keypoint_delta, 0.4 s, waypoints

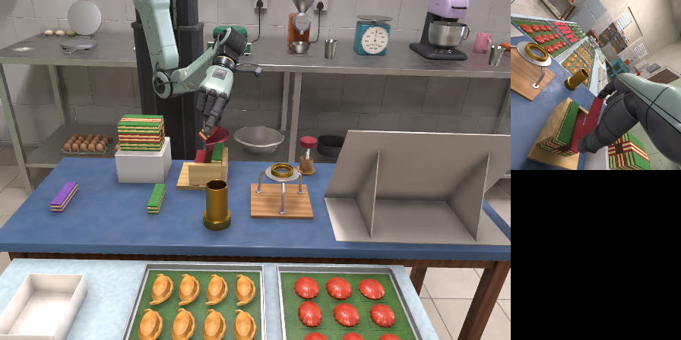R -107 439 1069, -25 95 -21, -9 -24 -97, 72, tips 20 -5 149, 19 119 150, 8 54 76, -13 52 68. Base. Camera 602, 2 47 88, 100 -3 0

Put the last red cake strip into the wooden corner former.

R511523494445472522461504547t501517502i501484503m500500500r500500500 B500500500
